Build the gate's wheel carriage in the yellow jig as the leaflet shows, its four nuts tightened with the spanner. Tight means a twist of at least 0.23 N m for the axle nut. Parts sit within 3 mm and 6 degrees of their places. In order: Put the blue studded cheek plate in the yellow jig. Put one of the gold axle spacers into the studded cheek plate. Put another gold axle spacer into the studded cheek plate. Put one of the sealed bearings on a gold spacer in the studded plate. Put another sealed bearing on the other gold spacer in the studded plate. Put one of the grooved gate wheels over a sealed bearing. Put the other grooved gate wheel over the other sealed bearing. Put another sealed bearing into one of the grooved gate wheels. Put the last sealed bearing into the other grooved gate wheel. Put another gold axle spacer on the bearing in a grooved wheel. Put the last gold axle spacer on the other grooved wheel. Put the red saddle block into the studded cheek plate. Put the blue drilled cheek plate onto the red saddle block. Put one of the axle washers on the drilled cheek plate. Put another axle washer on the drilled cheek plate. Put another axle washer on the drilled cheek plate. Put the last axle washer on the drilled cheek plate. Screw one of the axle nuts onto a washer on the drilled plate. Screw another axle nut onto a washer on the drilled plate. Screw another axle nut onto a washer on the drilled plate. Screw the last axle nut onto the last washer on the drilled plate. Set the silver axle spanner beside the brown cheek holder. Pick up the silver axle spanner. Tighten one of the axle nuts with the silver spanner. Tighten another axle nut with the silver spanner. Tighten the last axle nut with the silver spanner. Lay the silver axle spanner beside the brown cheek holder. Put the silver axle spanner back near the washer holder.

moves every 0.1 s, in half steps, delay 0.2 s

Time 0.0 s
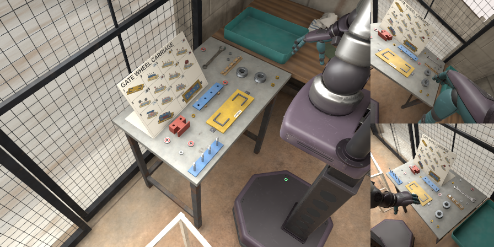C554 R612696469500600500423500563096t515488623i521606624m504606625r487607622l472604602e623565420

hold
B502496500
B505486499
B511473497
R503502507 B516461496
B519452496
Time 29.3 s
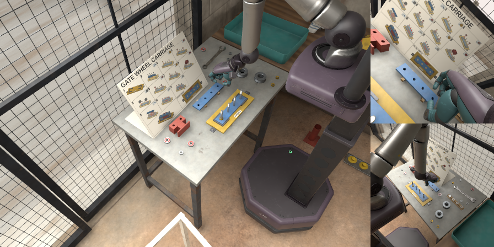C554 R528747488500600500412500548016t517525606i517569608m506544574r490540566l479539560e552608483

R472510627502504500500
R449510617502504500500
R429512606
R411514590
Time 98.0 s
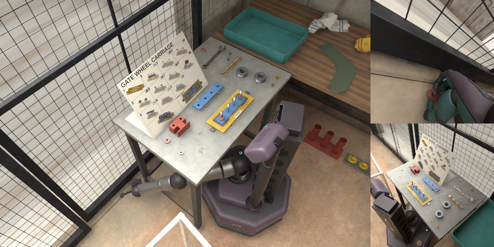C554 R386970452500600500461500592015t517525607i517567608m507544574r490540566l479539560e471867419

Rt500505498i501495497m500500497r500500497l501500497
R500500500t500507498i501494497m500500497
Rt500507499i501492498m500500497r500500497l501501497
Rm500500497r500500497
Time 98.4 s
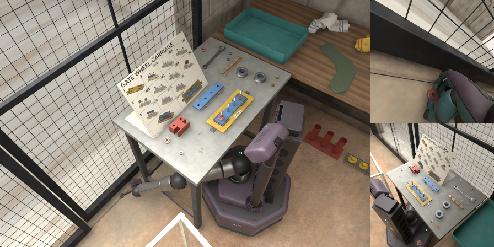C554 R386971452500600500461500592014t517526606i518566607m507544572r490540564l479539558e471867419

Rm500500497l500500498
Rt501507498m500500497r500500497l500500498
Rm500500497l500500498
hold
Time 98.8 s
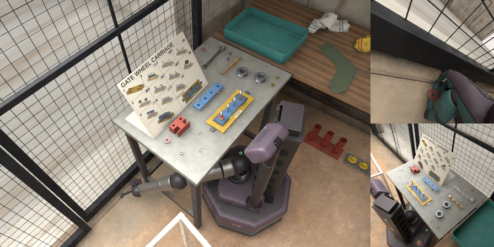C554 R386971452500600500461500592014t517526606i517566608m507544568r490540561l479540555e471867419

Rm500500497r500501497l500501498
R500500500
R500494500
R500486500m500501498r499501499l500501499
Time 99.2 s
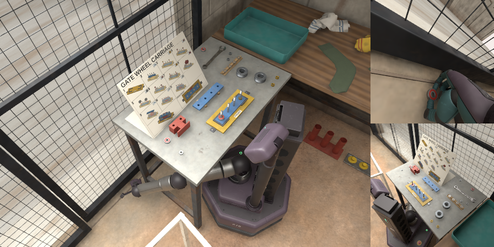C554 R386971452500600500461500592014t517526607i517566608m507544565r490541558l479540552e471867419

R500478500
R500474500
R500474500r500502499
R500472500
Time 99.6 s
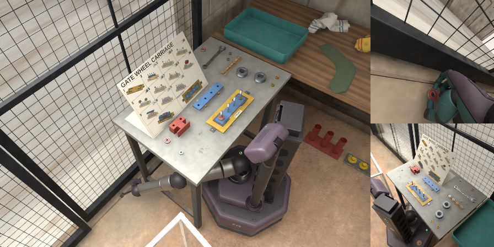C554 R386969452500600500461500592014t517526607i517566608m507545563r490542556l478542551e471865419

R500478500
R500486500500502500500
R500494500
hold
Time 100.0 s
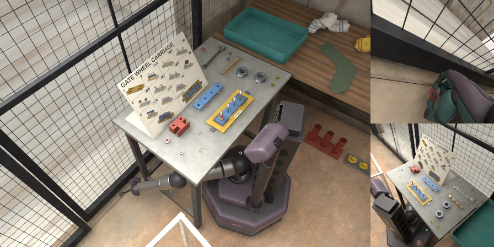C554 R386965452500600500461500592014t517526607i517566608m507545563r490543556l478542551e471861418

hold
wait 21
R501480492500496500500
R505462485500494502500
R506446479500492502500
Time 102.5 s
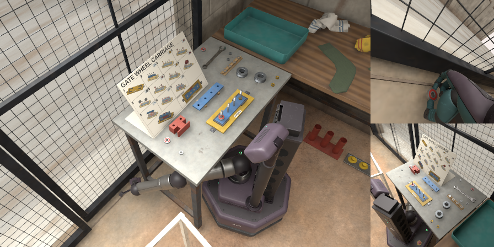C554 R386965452500600500462500592014t517526607i517566608m507545563r490543556l478542551e471861418

R506442477500492500500
R503440472500488500500
R497440469500482500500
R490444462500470500500
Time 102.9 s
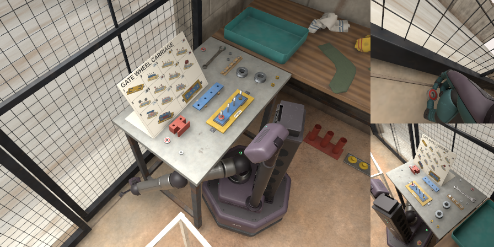C554 R387956448500600500457500590014t517526607i517566608m507545563r490543556l478542551e472853414

R483448457500462500500
R481450454500456500500
R480450452500454500500
R480452450500452500500
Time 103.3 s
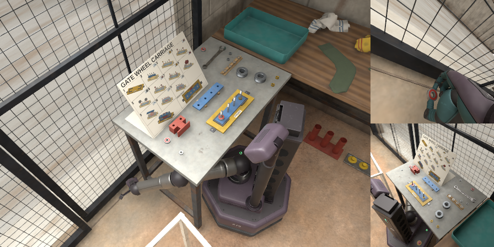C554 R385948443500600500445500583014t517526607i517566608m507545563r490543556l478542551e474843412

R482454450500452500500
R488456451498452500500
R490456450498452502500
R495458448498454502500
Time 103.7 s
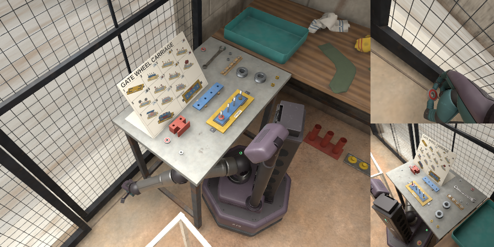C554 R382939433500600500421500562014t517526607i517566608m507545563r490543556l478542551e475835413

R495460446500454502500
R497460449500454500500
R497460449500452500500
R499458449500452500500
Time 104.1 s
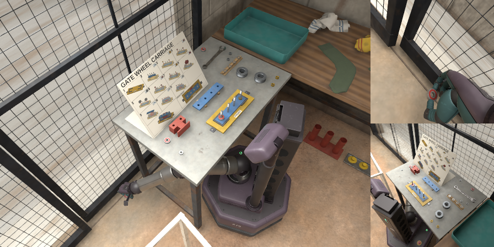C554 R381932424500600500407500538014t517526607i517566608m507545563r490543556l478542551e477827417

R501458449500452500500
R506460450498452500500
R513460449498452500500
R517460450498452500500
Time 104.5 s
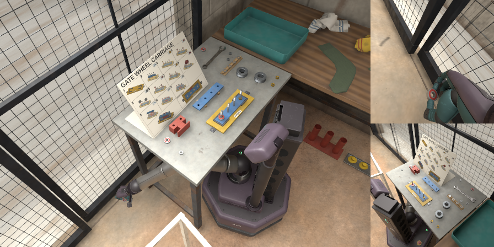C554 R380927416500600500401500513014t517526607i517566608m507545563r490543556l478542551e478821425

R519458450500454502500
R520458453498454502500
R523458451498454500500
R522458455498454500500
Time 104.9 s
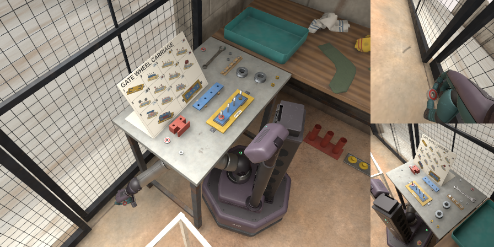C554 R383919407500600500402500482014t517526607i517566608m507545563r490543556l478542551e479818436

R519462459500458500500
R513474472500470500500
hold
hold
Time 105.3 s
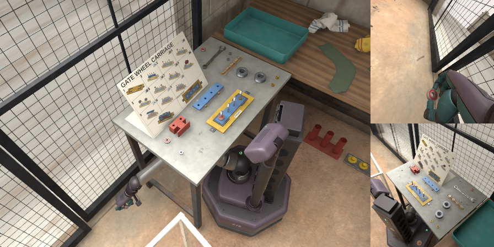C554 R387913399500600500410500457014t517526607i517566608m507545563r490543556l478542551e480818446

hold
hold
B496499500
B486495500
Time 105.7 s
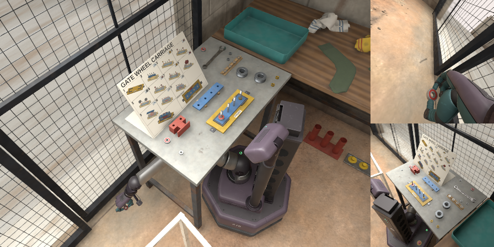C554 R387912398500600500412500453014t517526607i517566608m507545563r490543556l478542551e480819449

R502496500 B472491501
B458486501
B450484501
B447482501
